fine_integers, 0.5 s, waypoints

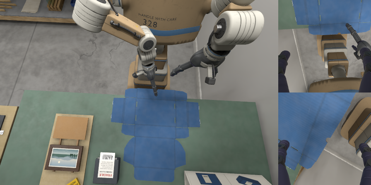R 346 -33 107, 22 17 -96, -88 -39 -27, 126, tips 0 -74 146, 0 74 147. L 396 107 360, 0 0 -100, 0 -100 0, 126, tips 0 75 146, 0 -74 147. Base. Camera 623 -84 824, -29 -2 -96, -7 100 1
34584,-3257,10674,-24109,15585,-1360,12610,0,-7447,14608,0,7378,14668,39615,10668,36031,-31409,6,33,12610,0,7455,14602,0,-7405,14655,0,0,0

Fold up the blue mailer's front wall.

34504,-3226,10783,-24110,15587,-1355,10773,0,-6196,14625,0,6129,14685,40197,10704,34863,-31614,5,-219,10807,0,6203,14620,0,-6151,14674,4,-3,0
